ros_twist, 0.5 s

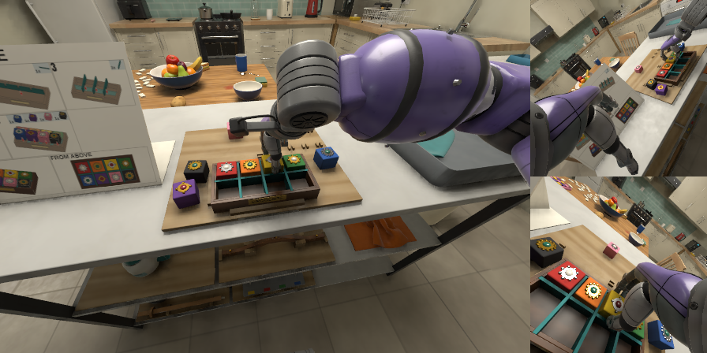R 510 -82 65, 3 -3 -100, 100 3 3, 40, tips 15 17 124, 24 72 126, 6 72 125, -10 44 55. L 363 363 274, 0 -1 -100, -91 42 0, 96, tips 15 12 123, 21 -106 124, 4 -106 125, -13 -107 122. Base. Head -10 46. Camera 205 -14 333, 68 -12 -72, -17 -99 0

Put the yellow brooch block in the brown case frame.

right_twist: {linear: {x: -0.001, y: 0.000, z: -0.008}, angular: {x: 0.00, y: 0.00, z: 0.00}}
right_gripper: {position: 0.038}
right_thumb: {thumb_x: -0.002, thumb_y: -0.034, thumb_z: 0.005}
right_index: {index_x: 0.001, index_y: 0.017, index_z: 0.003}
right_middle: {middle_x: -0.001, middle_y: 0.017, middle_z: 0.003}
right_ring: {ring_x: 0.000, ring_y: 0.000, ring_z: 0.000}
left_twist: {linear: {x: 0.000, y: 0.000, z: 0.000}, angular: {x: 0.00, y: 0.00, z: 0.00}}
left_gripper: {position: 0.096}
left_thumb: {thumb_x: 0.000, thumb_y: 0.000, thumb_z: 0.000}
left_index: {index_x: 0.000, index_y: 0.000, index_z: 0.000}
left_middle: {middle_x: 0.000, middle_y: 0.000, middle_z: 0.000}
left_ring: {ring_x: 0.000, ring_y: 0.000, ring_z: 0.000}
cmd_vel: {linear: {x: 0.000, y: 0.000}, angular: {z: 0.000}}
head: {pan: 0.00, tilt: 0.00}
